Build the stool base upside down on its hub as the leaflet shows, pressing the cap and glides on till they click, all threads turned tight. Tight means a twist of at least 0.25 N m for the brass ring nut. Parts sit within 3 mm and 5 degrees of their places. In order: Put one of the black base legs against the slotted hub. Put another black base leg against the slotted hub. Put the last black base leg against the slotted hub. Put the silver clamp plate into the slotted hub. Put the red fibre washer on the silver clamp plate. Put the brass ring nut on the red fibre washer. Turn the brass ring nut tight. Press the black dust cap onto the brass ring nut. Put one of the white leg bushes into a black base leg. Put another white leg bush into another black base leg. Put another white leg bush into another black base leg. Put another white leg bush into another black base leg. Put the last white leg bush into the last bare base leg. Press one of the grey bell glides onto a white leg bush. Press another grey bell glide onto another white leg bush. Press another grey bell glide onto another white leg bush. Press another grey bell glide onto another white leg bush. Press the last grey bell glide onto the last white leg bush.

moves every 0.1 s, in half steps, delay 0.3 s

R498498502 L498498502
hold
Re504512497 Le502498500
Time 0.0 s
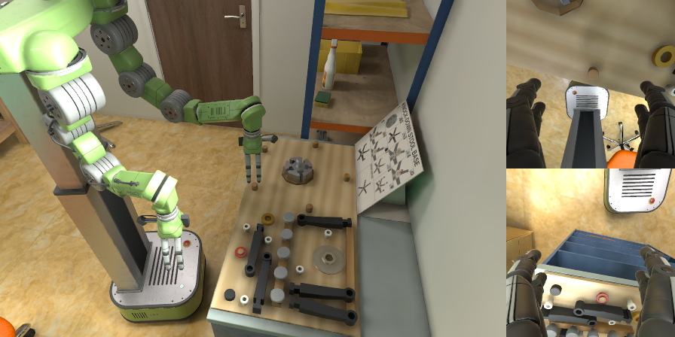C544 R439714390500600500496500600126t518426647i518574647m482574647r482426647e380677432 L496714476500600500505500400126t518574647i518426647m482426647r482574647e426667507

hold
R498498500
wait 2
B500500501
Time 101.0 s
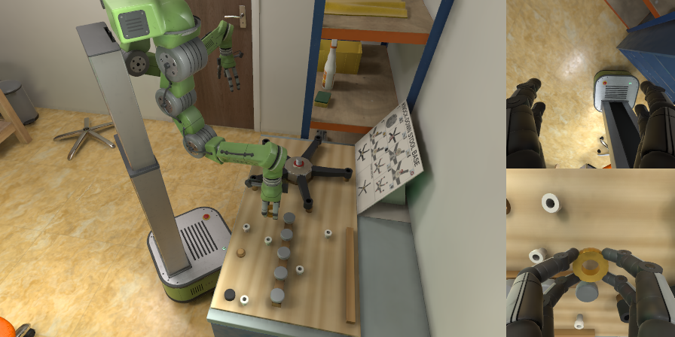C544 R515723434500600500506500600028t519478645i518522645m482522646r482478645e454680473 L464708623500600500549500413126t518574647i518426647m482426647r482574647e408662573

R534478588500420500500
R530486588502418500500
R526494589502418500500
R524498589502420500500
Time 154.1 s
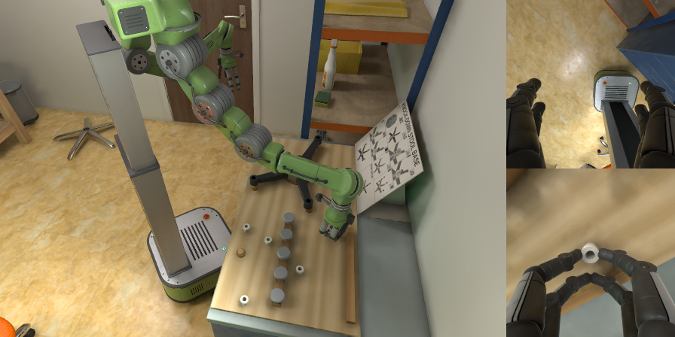C544 R564732414501600500570500571018t518483646i518517646m482506643r482494643e496665451 L464708623500600500549500413126t518574647i518426647m482426647r482574647e408663573

R454440603500488502500
R451462611500486502500
R449480615503486504500
R449492615503486504500
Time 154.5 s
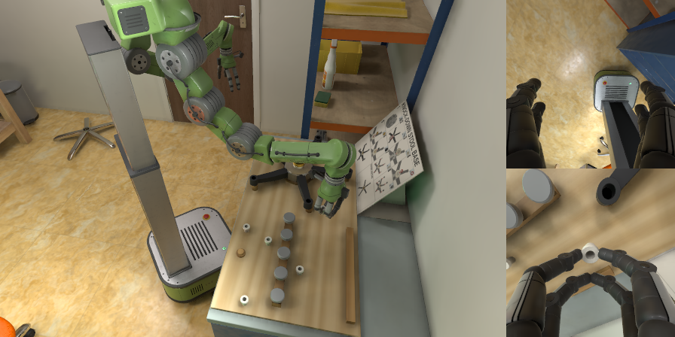C544 R557716431502600499565500576018t518483646i518517646m482506643r482494643e487671461 L464708623500600500549500413126t518574647i518426647m482426647r482574647e408663573

R448498618502486502500
R448500618500484502500
R448500618501484504500
R448500618503486504500
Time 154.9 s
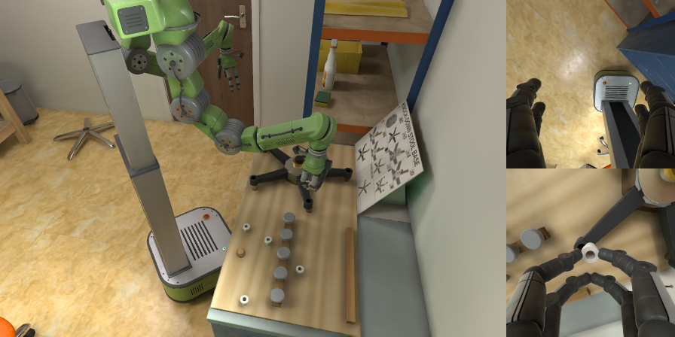C544 R547713456501600499557500582018t518483646i518517646m482506643r482494643e474675472 L464708623500600500549500413126t518574647i518426647m482426647r482574647e408663573

R446502618502486502500
R448502618502486502500
R448500618502484502500
R448500618502484502500t501512495r500508496
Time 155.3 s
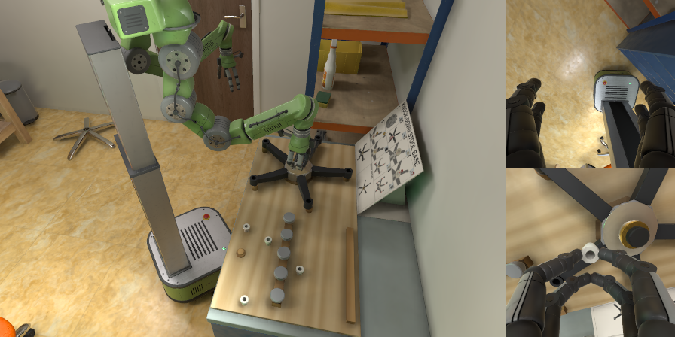C544 R536713482501600499547500588018t518483646i518517646m482506643r482494643e463677479 L464708623500600500549500413126t518574647i518426647m482426647r482574647e408663573

R448500618502486502500
R448500616502486502500
R449502611502486502500
R455510600502488502500
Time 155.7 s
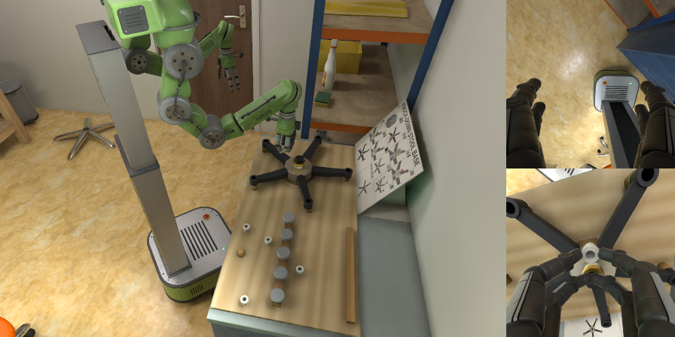C544 R525713507500600499538501593018t519483646i518517646m482506643r482494643e458678482 L464708623500600500549500413126t518574647i518426647m482426647r482574647e408663573

R465520583502490500500
R478528550502492500500
R487530520
R495520505
